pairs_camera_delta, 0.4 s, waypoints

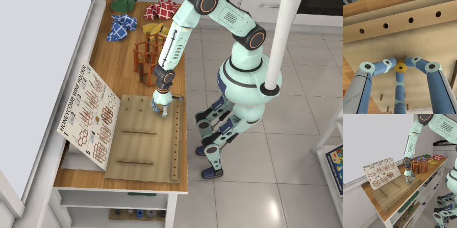R -46 -13 1559, -5 66 75, -69 52 -51, 20, tips 0 -17 146, 16 10 146, -16 9 146. Base. Camera 1189, 6 -66 -75

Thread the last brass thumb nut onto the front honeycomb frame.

position x=+4 y=-50 z=-45 rotation rx=+0.3 ry=-3.7 rz=-4.0 grip=-15 thumb thumb_x=+0 thumb_y=+6 thumb_z=-3 index index_x=-9 index_y=-6 index_z=-5 middle middle_x=+7 middle_y=-4 middle_z=-4
